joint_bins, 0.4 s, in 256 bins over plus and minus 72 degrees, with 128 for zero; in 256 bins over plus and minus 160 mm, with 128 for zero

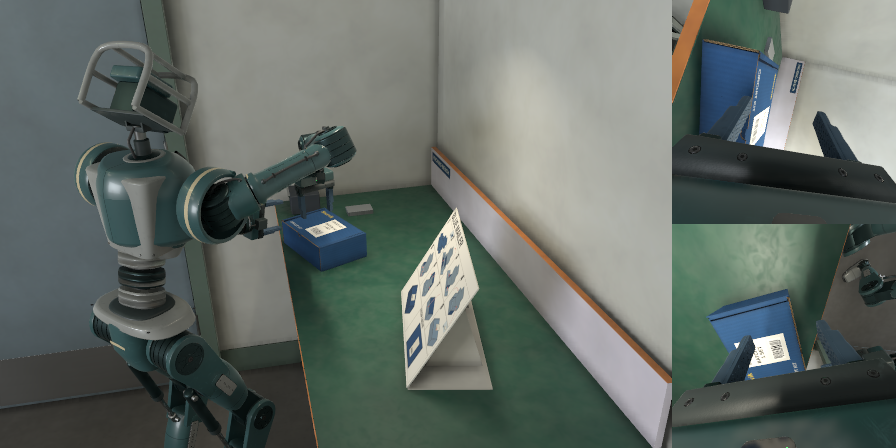R joints 114 34 -119 98 108 -74 -11, 476 -164 197, 0 -1 -100, -92 39 -1, 80. L joints 63 22 -106 114 -25 -89 9, 485 9 140, 98 -14 -16, 15 -7 99, 80. Torso joints 408. Base. Camera -839 -1276 944, 71 56 -42, 60 -80 -6

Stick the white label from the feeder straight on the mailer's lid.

done
